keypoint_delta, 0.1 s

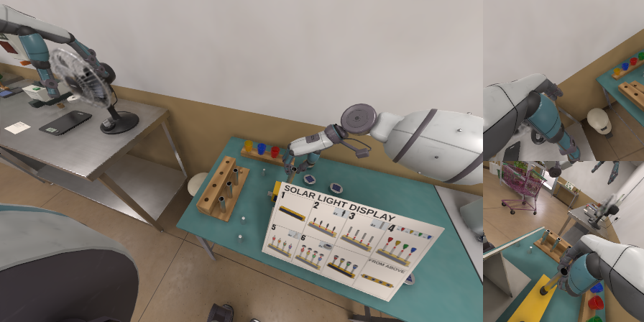R 200 480 380, -8 100 -3, -98 -8 17, 6, tips 21 43 153, 34 77 155, 9 63 152. L -462 192 475, 0 100 0, -35 0 -94, 119, tips 21 14 152, 30 -130 154, 6 -130 154. Base. Camera 691, 0 75 66, 100 0 0

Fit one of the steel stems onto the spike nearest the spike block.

R499506500494500501507501499t504512496i497487496m500500500 L499500500 B500500500
